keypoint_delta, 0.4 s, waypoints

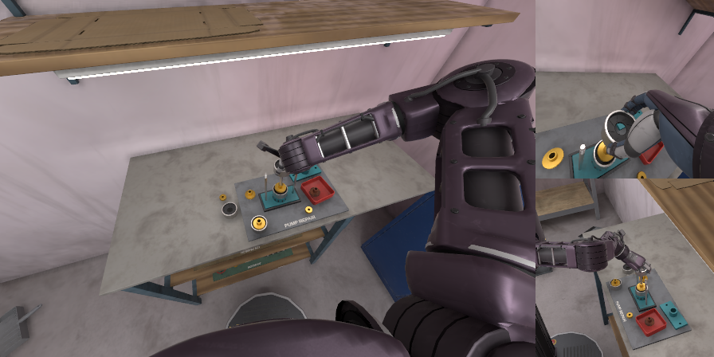R 47 422 385, -29 94 17, 51 0 86, 51, tips 13 8 105, 20 71 105, 6 72 105, -8 34 48, -18 34 43. Base. Head -7 52. Camera 1523, 0 78 62, 100 0 0

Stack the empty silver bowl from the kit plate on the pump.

R500546497507500513492501487t502522497i499488499m500489498r500500500l500500500 B500500500
